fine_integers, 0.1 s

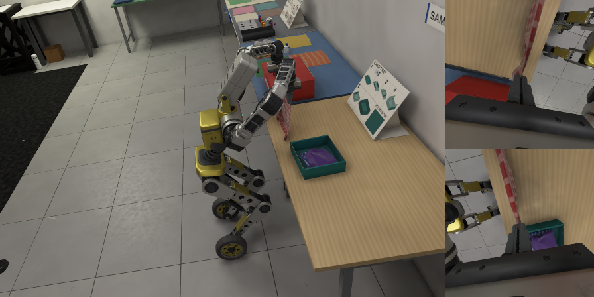R 369 -46 1049, 0 4 -100, 100 3 0, 2. L 362 191 1048, 0 -3 -100, -100 -3 0, 2. Base. Camera 10 -1656 2006, -2 80 -59, 98 -9 -15
36862,-4555,104892,-21721,-22295,-436,212,36203,19138,104836,22354,-21736,284,211,0,0,0

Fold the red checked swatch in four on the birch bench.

39828,-4495,102492,-21731,-22303,-453,0,39113,19280,102435,22369,-21746,306,0,7,-5,0
